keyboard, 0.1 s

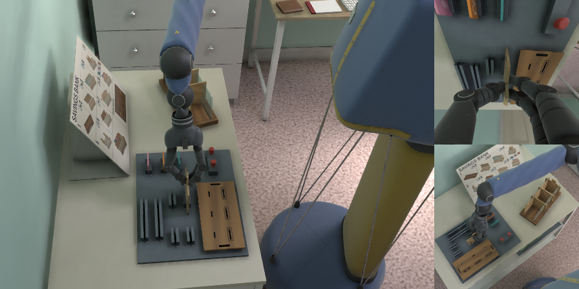R -18 1197 988, 10 93 -35, 99 -6 14, 0, tips 0 -12 175, 15 9 177, -15 9 178. Camera 2110, 4 73 69, 100 -6 0

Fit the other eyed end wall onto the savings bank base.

> r9
